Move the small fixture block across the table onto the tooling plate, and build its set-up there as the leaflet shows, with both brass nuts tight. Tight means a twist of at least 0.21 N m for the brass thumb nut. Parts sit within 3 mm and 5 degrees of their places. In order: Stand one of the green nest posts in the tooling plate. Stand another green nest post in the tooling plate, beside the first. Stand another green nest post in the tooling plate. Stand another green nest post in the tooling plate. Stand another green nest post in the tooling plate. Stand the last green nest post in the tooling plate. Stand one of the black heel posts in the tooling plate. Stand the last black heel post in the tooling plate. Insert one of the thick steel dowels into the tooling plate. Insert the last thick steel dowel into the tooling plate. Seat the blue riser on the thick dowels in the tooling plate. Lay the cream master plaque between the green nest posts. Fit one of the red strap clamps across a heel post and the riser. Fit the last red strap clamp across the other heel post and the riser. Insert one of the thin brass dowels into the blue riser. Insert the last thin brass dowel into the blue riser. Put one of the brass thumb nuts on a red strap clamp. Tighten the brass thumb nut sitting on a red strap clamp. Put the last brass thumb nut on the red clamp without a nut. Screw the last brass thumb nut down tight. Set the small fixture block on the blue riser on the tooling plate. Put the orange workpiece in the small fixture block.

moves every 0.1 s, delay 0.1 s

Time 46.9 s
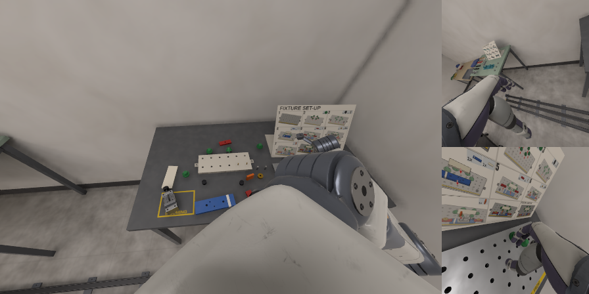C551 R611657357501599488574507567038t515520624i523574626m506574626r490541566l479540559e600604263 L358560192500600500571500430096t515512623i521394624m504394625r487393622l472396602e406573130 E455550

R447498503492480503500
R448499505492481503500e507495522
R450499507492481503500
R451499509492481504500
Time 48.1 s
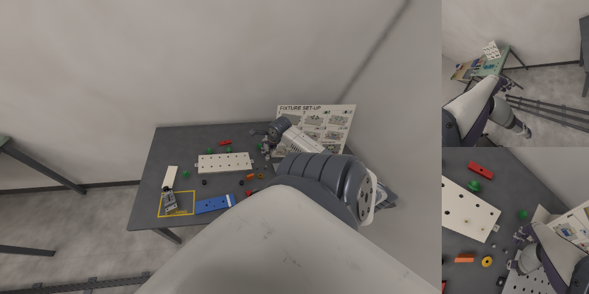C551 R554656367505591459504541591038t515520624i523574626m506574626r490541566l479540559e600603297 L358560192500600500571500429096t515512623i521394624m504394625r487393622l472396602e406573130 E455550

R462502524492483508500
R464502526491483509500
R465503528491484509500
R466503529492484510500
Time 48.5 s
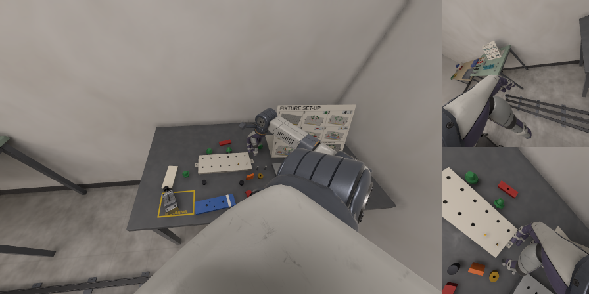C551 R539657375507586450478550583038t515520624i523574626m506574626r490541566l479540559e593601315 L358561192500600500571500430096t515512623i521394624m504394625r487393622l472396602e406573130 E455550

R466503529492484510500
R467503529492484510500
R466503530492484509500
R466504530492484509500
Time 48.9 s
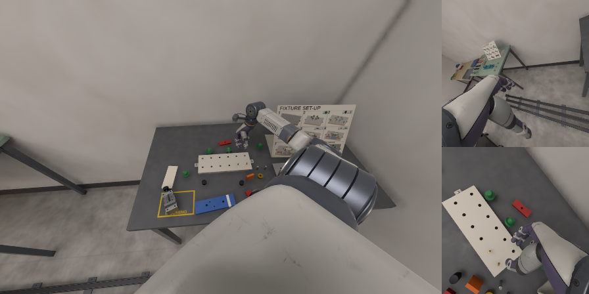C551 R527658385508581442457555571038t515520624i523574626m506574626r490541566l479540559e579602330 L358560192500600500571500429096t515512623i521394624m504394625r487393622l472396602e406573130 E455550

R465504530492484509500
R469507526493485509500
R475513520494488507500
R482520515496491505500
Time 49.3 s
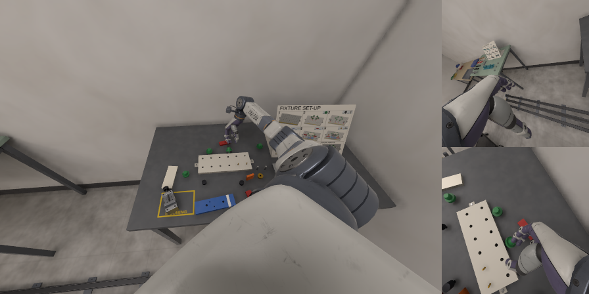C551 R513660397512574434434556551038t515520624i523574626m506574626r490541566l479540559e555601343 L358560192500600500571500430096t515512623i521394624m504394625r487393622l472396602e406573130 E455550

R490522509
R497521504500498501500
R501515500
hold
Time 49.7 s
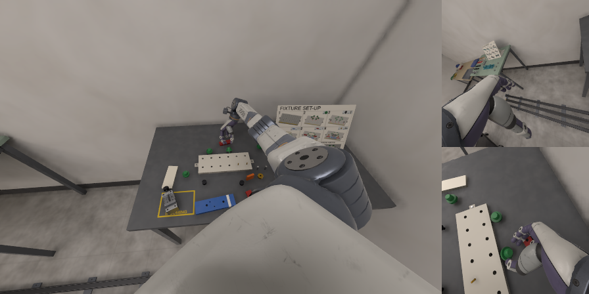C551 R508666401514572432428554543038t515520624i523574626m506574626r490541566l479540559e537595350 L358561192500600500571500430096t515512623i521394624m504394625r487393622l472396602e406573130 E455550

hold
hold
hold
hold
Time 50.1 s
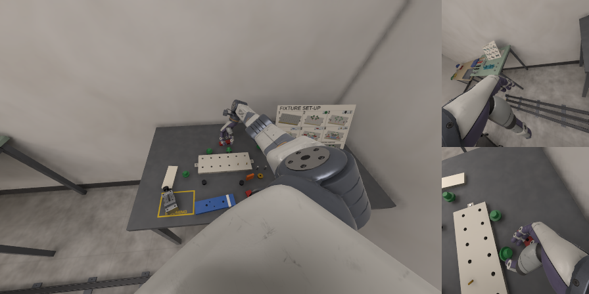C551 R508669401514572432428554543038t515520624i523574626m506574626r490541566l479540559e536595350 L358560192500600500571500430096t515512623i521394624m504394625r487393622l472396602e406573130 E455550

hold
R502505496
R504510492
R504514489
R503512490
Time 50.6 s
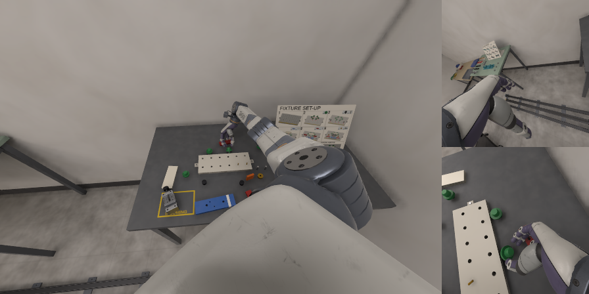C551 R509672399514572433428554543038t515520624i523574626m506573626r490541566l479540559e538597349 L358561192500600500571500430096t515512623i521394624m504394625r487393622l472396602e406573130 E455550

R502508493500501500500m500501500
Rm500503500
Rm500504500
Rt500505500i500494500m500496501
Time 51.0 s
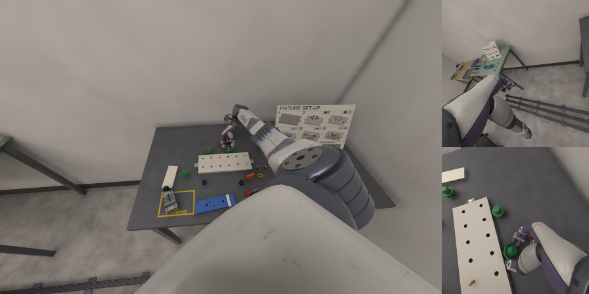C550 R509673397513573433428553544037t515520624i523574626m507570625r490541566l479540559e541601347 L358561192500600500571500430096t515512623i521394624m504394625r487393622l472396602e406573130 E455550

R500503500m500497501
Rt500505500i500494500m499496501
Rt500504500i500494500m500494500
Rt500504500i500494500m500495500
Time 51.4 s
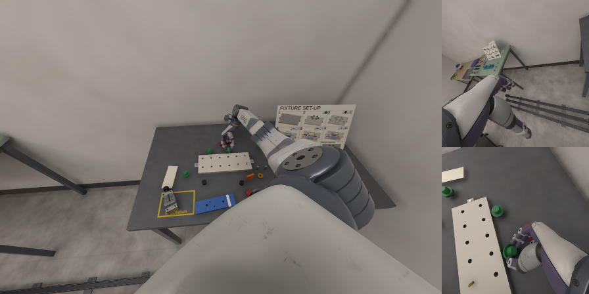C551 R509674397514573433428554544026t516525624i523567626m507566626r490541566l479540559e541601346 L358561192500600500571500430096t515512623i521394624m504394625r487393622l472396602e406573130 E455550

Rt499504500i500494500m500494500
Rt499504500i500494500m500494500
Rt500501499i500498499m500498499
Rt501506498i500498498m500498498
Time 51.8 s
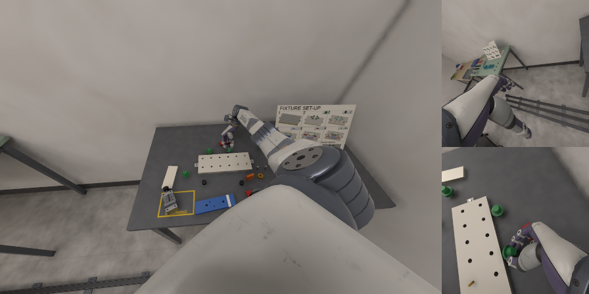C551 R509674397514572433428554543019t515527625i524561626m507561626r490541566l479540559e541601346 L358560192500600500571500430096t515512623i521394624m504394625r487393622l472396602e406573130 E455550

Rt501512497i499497498m499496497r500500497l500500497
Rt501513497i499495499m499495498
Rr500500497
Rr500500497l501501498
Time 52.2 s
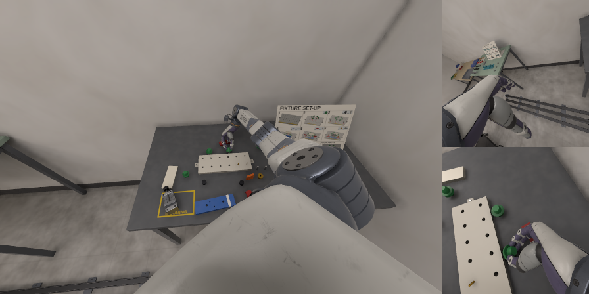C551 R509674397514572432428554543017t515529624i523562626m506561625r490541563l479540557e541601346 L358560192500600500571500430096t515512623i521394624m504394625r487393622l472396602e406573130 E455550

Ri499494498l501501498
Rr500500497l501501498
Rr500500497l500500498
hold
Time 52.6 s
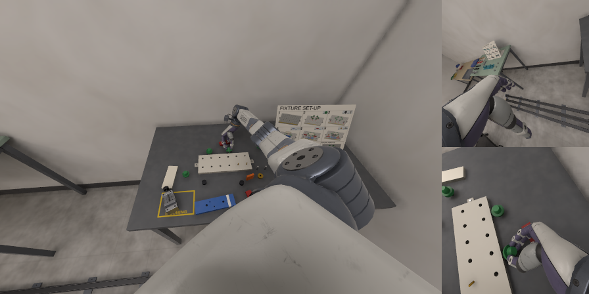C551 R509674397514572432428554543017t515529624i523561625m506561625r491541560l479541554e541601346 L358560192500600500571500430096t515512623i521394624m504394625r487393622l472396602e406573130 E455550

Rr499501497l500500498
hold
hold
R500496500r500501499l500501499
R500492500
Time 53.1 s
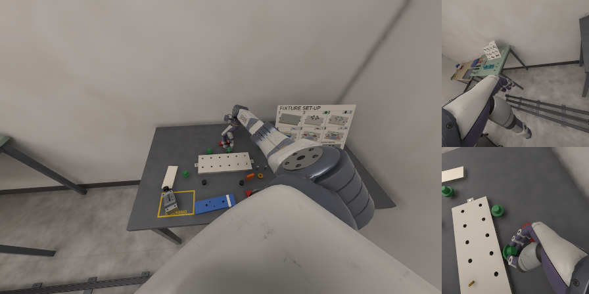C551 R509674397514572432428554543017t515529624i523561625m506561625r490541557l479541552e541601346 L358561192500600500571500430096t515512623i521394624m504394625r487393622l472396602e406573130 E455550

R501490500
R501490499
R500489500
R499487500
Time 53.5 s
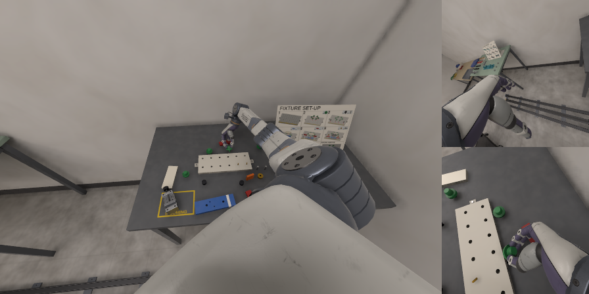C551 R510670397514573433428554543017t515529624i523561625m506561625r490542556l478542551e544601346 L358560192500600500571500430096t515512623i521394624m504394625r487393622l472396602e406573130 E455550

R500481500
R500473499
R502462494
R505457485
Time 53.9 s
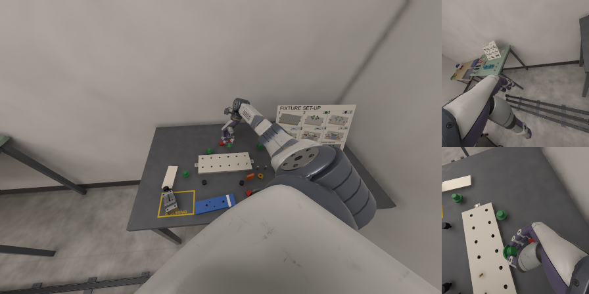C551 R509662396514573433428554543017t515529624i523561625m506561625r490542556l478542551e548601345 L358561192500600500571500430096t515512623i521394624m504394625r487393622l472396602e406573130 E455550

R510463469
R514475455
R516485448
R516489450
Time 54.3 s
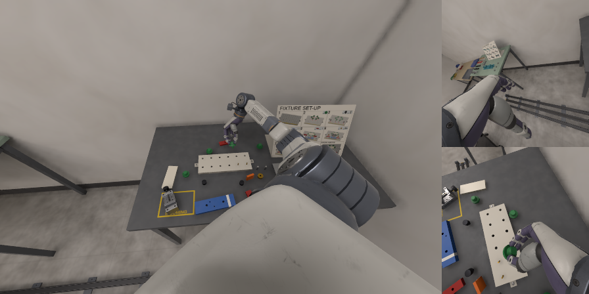C551 R513649384514573433428554544017t515529624i523561625m506561625r490542556l478542551e564603339 L358561192500600500571500430096t515512623i521394624m504394625r487393622l472396602e406573130 E455550

R512492461
R508495473
R504498487
hold
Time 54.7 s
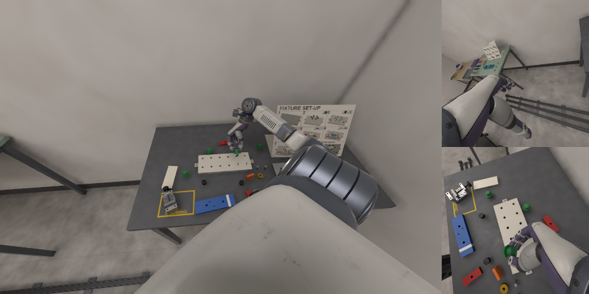C551 R518646370514573433428554544017t515529624i523561625m506561625r490542556l478542551e578603329 L358560192500600500571500430096t515512623i521394624m504394625r487393622l472396602e406573130 E455550

R500500500
hold
hold
B500500497
B501501489
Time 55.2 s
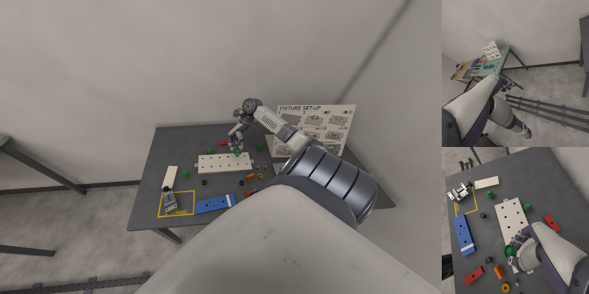C551 R518646369514572433428554543017t515529624i523561625m506561625r490542556l478542551e579603328 L358561192500600500571500430096t515512623i521394624m504394625r487393622l472396602e406573130 E455550

B502502477
B502503464
B503504452
B504505443
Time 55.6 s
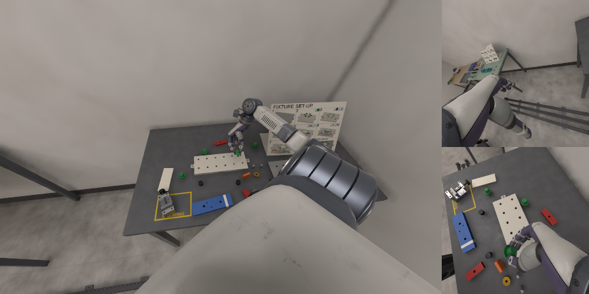C551 R518646369514572432428554543017t515529624i523561625m506561625r490542556l478542551e579603328 L358561192500600500571500430096t515512623i521394624m504394625r487393622l472396602e406573130 E455550

B504507435
B504507427
B505508422
B504508420
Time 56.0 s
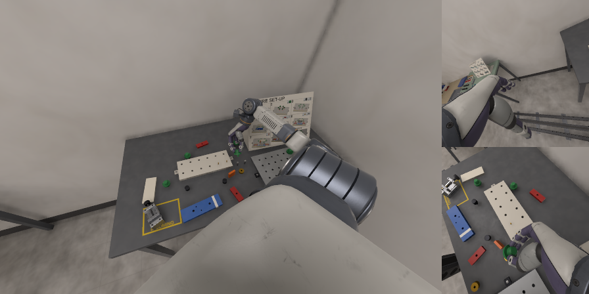C551 R518646369514573433428554544017t515529624i523561625m506561625r490542556l478542551e579603328 L358561192500600500571500429096t515512623i521394624m504394625r487393622l472396602e406573130 E455550

B504509421
B503508422
B502508426
B502508432
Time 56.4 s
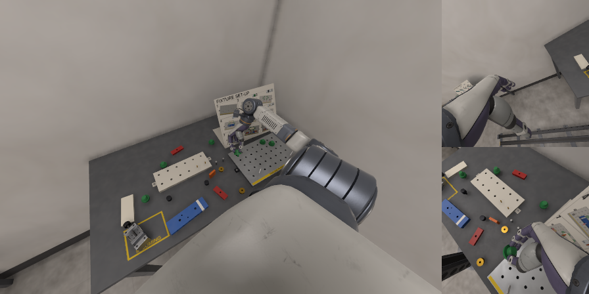C551 R518646369514572432428554544017t515529624i523561625m506561625r490542556l478542551e579603328 L358561192500600500571499429096t515512623i521394624m504394625r487393622l472396602e406573130 E455550

B501507438
B500506449
B501504459
B501503471
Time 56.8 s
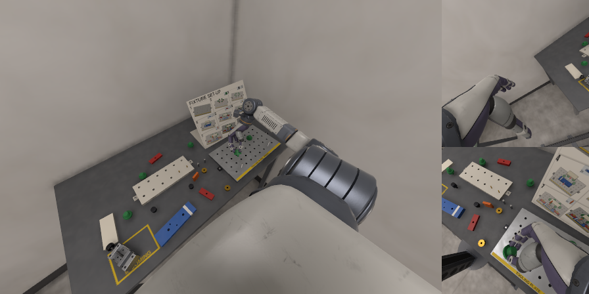C551 R518646369514572432428554544017t515529624i523561625m506561625r490542556l478542551e579603328 L358561192500600500571499429096t515512623i521394624m504394625r487393622l472396602e406573130 E455550

B500502484
hold
hold
hold
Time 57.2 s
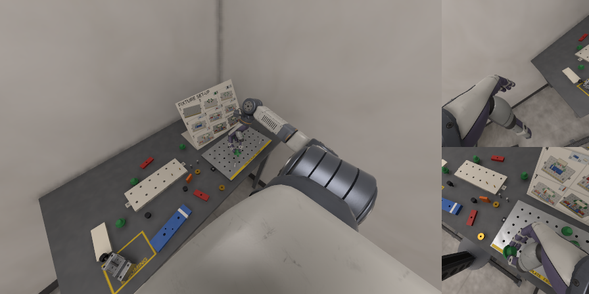C551 R518646369514572432428554543017t515529624i523561625m506561625r490542556l478542551e579603328 L358560192500600500571500429096t515512623i521394624m504394625r487393622l472396602e406573130 E455550

hold
hold
R502500505503501500500
R504499509506502500500
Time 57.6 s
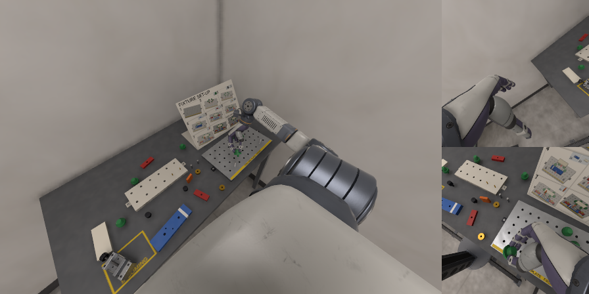C551 R518646369514572432428554543017t515529624i523561625m506561625r490542556l478542551e579603328 L358561192500600500571500430096t515512623i521394624m504394625r487393622l472396602e406573130 E455550

R506497516510504500500
R508497521513505499500
R510498526517506499500
R511499527518506500500
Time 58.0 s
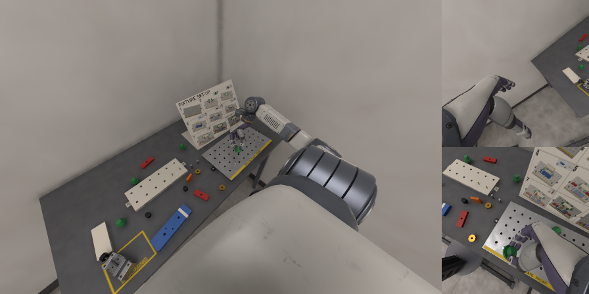C551 R520645375511580441430549553017t515529624i523561625m506561625r490542556l478542551e581602327 L358561192500600500571500430096t515512623i521394624m504394625r487393622l472396602e406573130 E455550

R511500528518507500500
R511501528518507500500
R510504528519507501500
R510506528519507502500
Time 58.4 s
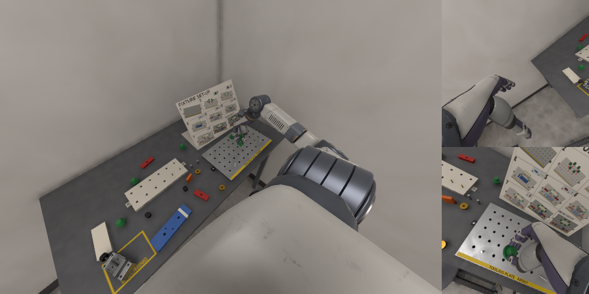C551 R523646385507590458435536567017t515529624i523561625m506561625r490542556l478542551e585602324 L358560192500600500571500430096t515512623i521394624m504394625r487393622l472396602e406573130 E455550

R511508528518508502500
R511509528518508502500
R510515527517508502500
R509521525517507502500
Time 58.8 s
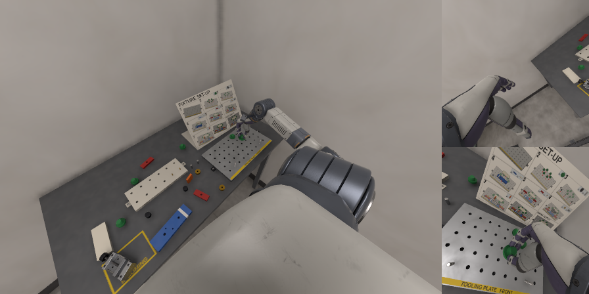C551 R528649399502599484443514581017t515529624i523561625m506561625r490542556l478542551e586605319 L358561192500600500571500430096t515512623i521394624m504394625r487393622l472396602e406573130 E455550

R507532517512505501500
R503538508
R501535503502501500500
R500524501
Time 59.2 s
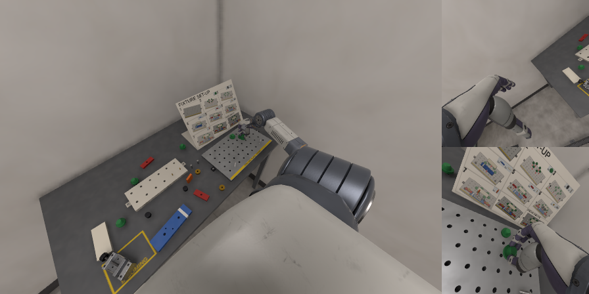C551 R530660407499600500448500586017t515529624i523561625m506561625r490542556l478542551e583611315 L358560192500600500571500430096t515512623i521394624m504394625r487393622l472396602e406573130 E455550

R500513500
hold
hold
hold
